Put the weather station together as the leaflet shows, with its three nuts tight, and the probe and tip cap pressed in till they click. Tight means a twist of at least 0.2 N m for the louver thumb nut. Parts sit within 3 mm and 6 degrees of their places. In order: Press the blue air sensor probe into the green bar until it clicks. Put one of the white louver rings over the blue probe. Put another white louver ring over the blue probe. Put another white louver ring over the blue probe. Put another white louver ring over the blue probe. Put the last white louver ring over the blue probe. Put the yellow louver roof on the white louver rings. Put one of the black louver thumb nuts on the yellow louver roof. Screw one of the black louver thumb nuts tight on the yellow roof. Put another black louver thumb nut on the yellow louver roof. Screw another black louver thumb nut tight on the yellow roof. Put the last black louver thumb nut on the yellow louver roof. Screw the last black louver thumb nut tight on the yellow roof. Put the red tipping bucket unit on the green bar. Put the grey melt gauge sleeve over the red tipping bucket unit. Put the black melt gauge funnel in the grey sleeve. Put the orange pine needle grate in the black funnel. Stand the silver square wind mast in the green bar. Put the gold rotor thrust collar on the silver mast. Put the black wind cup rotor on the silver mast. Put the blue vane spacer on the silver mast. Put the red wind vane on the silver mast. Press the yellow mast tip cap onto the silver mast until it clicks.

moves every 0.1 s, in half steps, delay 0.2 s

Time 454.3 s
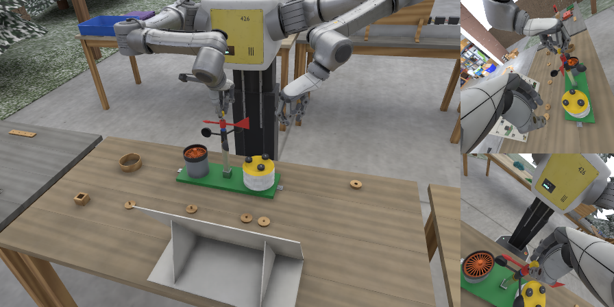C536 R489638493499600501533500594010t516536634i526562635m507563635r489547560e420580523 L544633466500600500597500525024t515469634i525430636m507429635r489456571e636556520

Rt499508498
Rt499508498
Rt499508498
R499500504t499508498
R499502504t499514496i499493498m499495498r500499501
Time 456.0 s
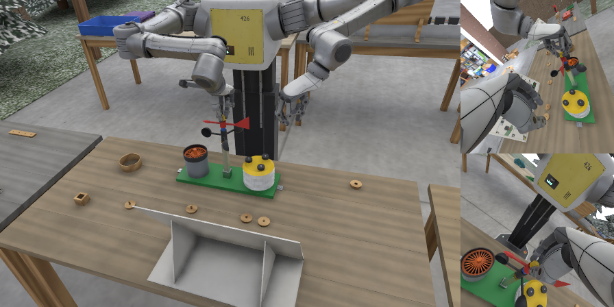C536 R489643494501600500533500594008t516537634i525561635m507561635r488547560e418583524 L544633467500600500597500525024t515469634i525430636m507429635r489456571e636555520

R499510502t500522492i498489496
Rt500522492
R497510503t500522492
R497508503t500522492
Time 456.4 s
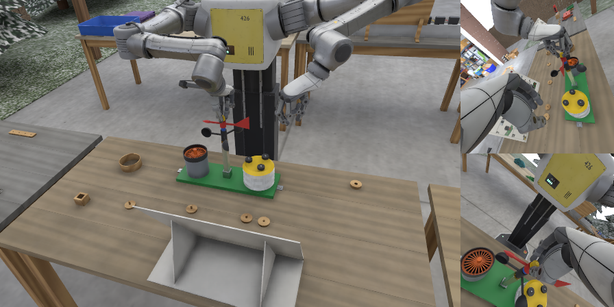C536 R489643494501600500533500594008t516537634i526561635m507561635r488547560e418583524 L544633466500600500597500525024t515469634i525430636m507429635r489456571e636555520

R497504503t500522492
R497500503t500522492
R497498503t500522492m499491496
R499498504t500522492
R499498504t500522492
Rt500522492
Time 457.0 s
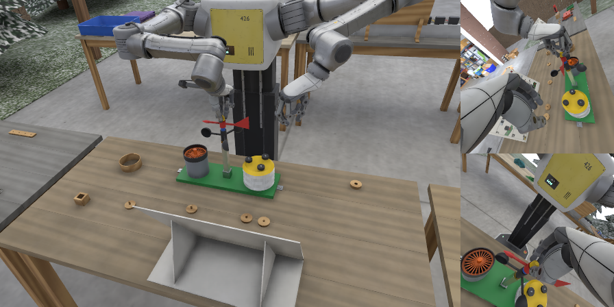C536 R489643494501600500533500594008t516537634i526561635m507562635r488547560e418583524 L544633466500600500597500525024t515469634i525430636m507429635r489456571e636555520

Rt499522492
Rt499522492
Rt499511497i499494498m500495498
Rt500501500i500499500m500499500
Rt500499500i500501500m500501500
hold
Rt500500499i500501500m500501500
Ri500501500m500501500
Rt499496500i500506500m500506500r500500501
Rt499493500i500510499m500510499r500498505
Ri499508499r500499505
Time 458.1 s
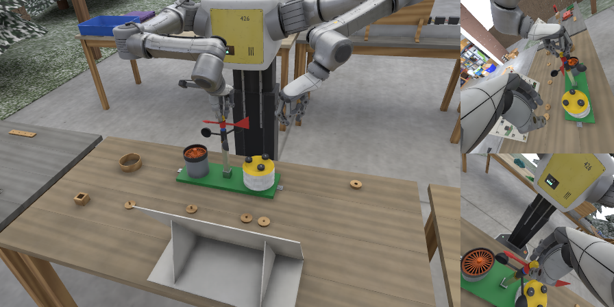C536 R489643494501600500533500594013t516534634i526564636m507563636r488547560e418583524 L544633466500600500597500525024t515469634i525430636m507429635r489456571e636555520

Rt500498500i499503500m500503500r500499506
R499490504t500501500r501499505
R499476504i500499500r501498505
R499464502i500499500m500499500
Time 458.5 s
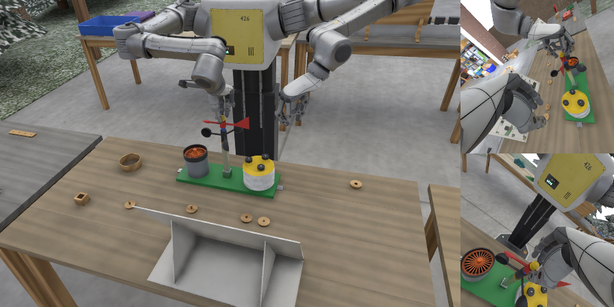C536 R489643494501600500533500594028t515528634i526573635m507573635r488546566e418583524 L544633466500600500597500525024t515469634i525430636m507429635r489456571e636555520

R499460502r500499502e506476500
R499458504e506472500
R499458504
R499450502
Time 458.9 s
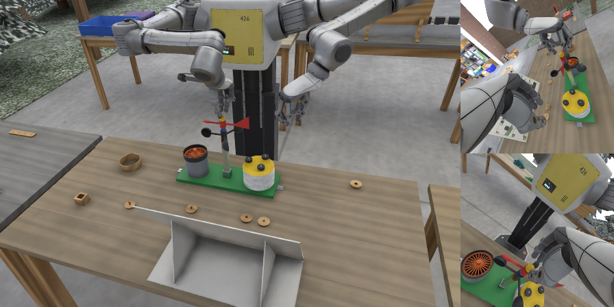C536 R489637494501600500533500594025t515530634i525571635m507571635r489544571e418579524 L544633466500600500597500525024t515469634i525430636m507429635r489456571e636556520

R499438504
R499430504
R499436504e510464503
R499450504e510472501
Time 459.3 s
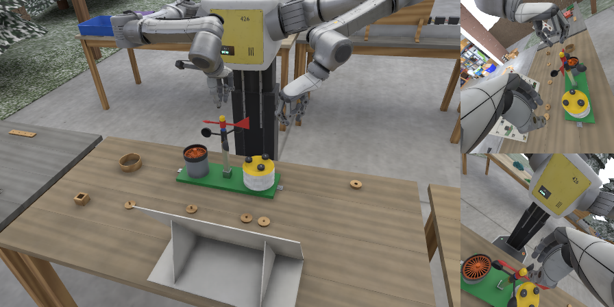C536 R489626494501600500533500594025t515530634i525571635m507571635r489543571e418573525 L544633466500600500597500525024t515469634i525430636m507429635r489456571e636556520

R499464504e508482501
R497480501e509490499
R497492501
R499498504
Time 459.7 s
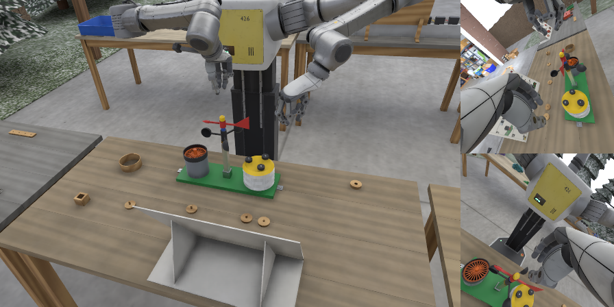C536 R489615494501600500533500594025t515530634i525571635m507571635r489543571e419567526 L544633466500600500597500525024t515469634i525430636m507429635r489456571e636555520

hold
hold
hold
hold
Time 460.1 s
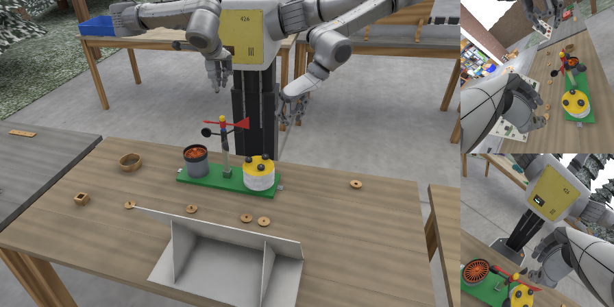C536 R489615494501600500533500594025t515530634i525571635m507571635r489543571e420566526 L544633466500600500597500525024t515469634i525430636m507429635r489456571e636556520

R499498504
hold
hold
hold
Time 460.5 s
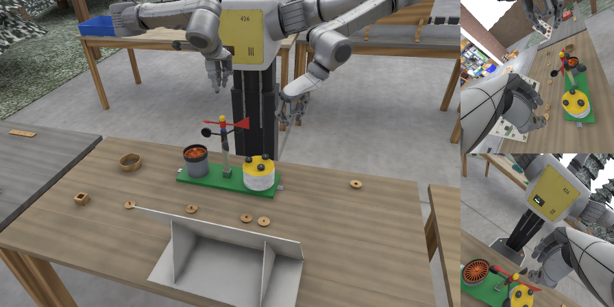C536 R489615494501600500533500594025t515530634i525571635m507571635r489543571e420566526 L544633466500600500597500525024t515469634i525430636m507429635r489456571e636556520

hold
hold
hold
hold
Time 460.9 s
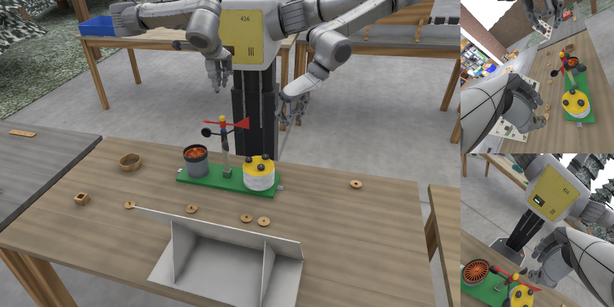C536 R489614494501600500533500594025t515530634i525571635m507571635r489543571e420566526 L544633466500600500597500525024t515469634i525430636m507429635r489456571e636556520

done
